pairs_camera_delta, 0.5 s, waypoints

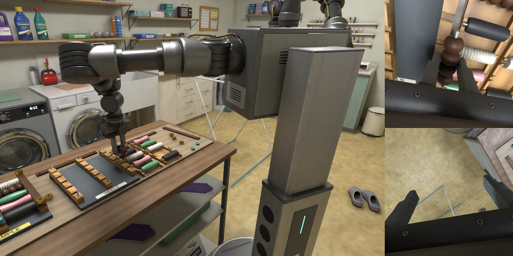R 378 -344 1122, -1 92 40, -93 13 -34, 110. L -310 88 995, 0 91 41, 65 -31 70, 28. Base. Camera 582, 1 -92 -40

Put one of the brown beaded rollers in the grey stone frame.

R: position x=+0 y=+0 z=+1 | L: position x=-103 y=+25 z=-56 rotation rx=+0.6 ry=-51.1 rz=-18.8 grip=-28 | base forward=+0 left=+0 turn_left=-0.1
